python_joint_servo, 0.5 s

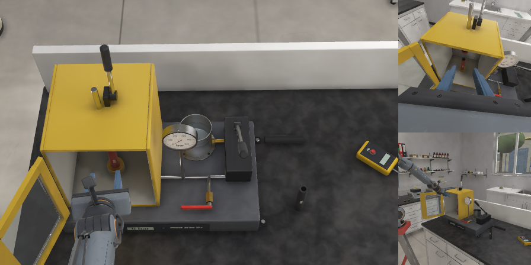R joints -52 2 129 -4 -4 5, 399 487 1218, 49 64 -59, 79 -62 -1, 52. Torso joints 723. Camera 104 -165 2469, 37 39 -84, 70 -71 -2
arm.servo_j([-0.905, 0.027, 2.251, -0.072, -0.071, 0.081])
arm.gripper.move(0.052)
torso.move(0.723)

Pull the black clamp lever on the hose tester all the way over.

arm.servo_j([-0.894, 0.006, 1.970, -0.069, 0.258, 0.095])
